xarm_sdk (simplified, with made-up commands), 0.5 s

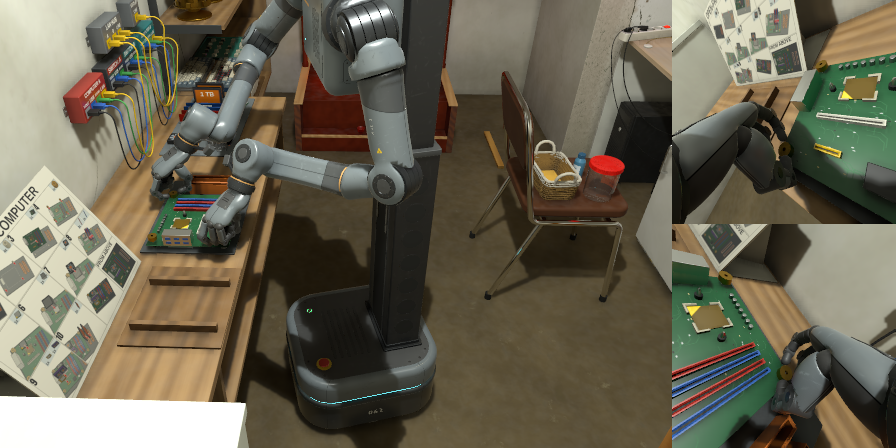R 507 -81 28, 0 -1 -100, 98 21 -1, 12, tips 17 26 107, 26 66 109, 6 43 73, -13 40 65. L 390 154 31, 0 0 -100, -81 -59 0, 12, tips 18 -27 108, 26 -66 109, 6 -44 72, -13 -41 64. Base. Camera 366 1248 872, -18 -78 -60, -97 23 0
right.set_servo_cartesian([506.5, -81.3, 27.7, -179.7, 0.5, 101.9])
right.set_gripper_position(108)
right.move_thumb(17.5, 26.0, 107.1)
right.move_index(25.7, 66.2, 108.9)
right.move_middle(5.6, 43.2, 72.9)
right.move_ring(-13.2, 40.5, 64.7)
left.set_servo_cartesian([390.3, 153.7, 30.8, 179.9, 0.1, -53.6])
left.set_gripper_position(106)
left.move_thumb(17.5, -26.6, 107.6)
left.move_index(25.7, -66.1, 108.9)
left.move_middle(5.6, -44.0, 71.9)
left.move_ring(-13.2, -40.7, 63.7)
base.move(0.0, 0.0, 0.0)

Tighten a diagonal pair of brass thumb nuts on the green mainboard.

right.set_servo_cartesian([509.4, -79.1, 29.0, -180.0, -0.2, 130.9])
right.set_gripper_position(0)
right.move_thumb(20.5, 48.3, 97.8)
right.move_index(24.5, 45.2, 97.3)
right.move_middle(5.6, 43.9, 72.2)
right.move_ring(-13.1, 40.5, 64.2)
left.set_servo_cartesian([387.8, 152.0, 30.6, 180.5, 0.7, -24.4])
left.set_gripper_position(0)
left.move_thumb(20.3, -48.4, 98.1)
left.move_index(24.5, -45.5, 98.2)
left.move_middle(5.6, -43.8, 72.0)
left.move_ring(-13.1, -40.2, 63.9)
base.move(-0.1, 0.0, 0.0)
